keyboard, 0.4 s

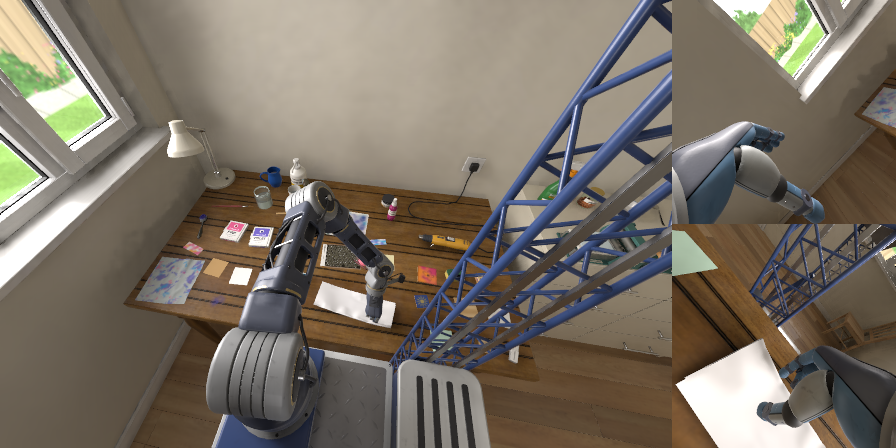R 141 918 350, 3 98 17, -15 18 -97, 26, tips 13 13 105, 13 66 105, 5 37 63, -8 34 55. L -537 368 116, 0 100 0, 99 0 -17, 81, tips 13 10 103, 18 -89 104, 3 -89 105, -11 -90 102. Camera 964, 0 77 64, 100 0 0

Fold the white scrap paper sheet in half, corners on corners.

R> a36 r7 w6
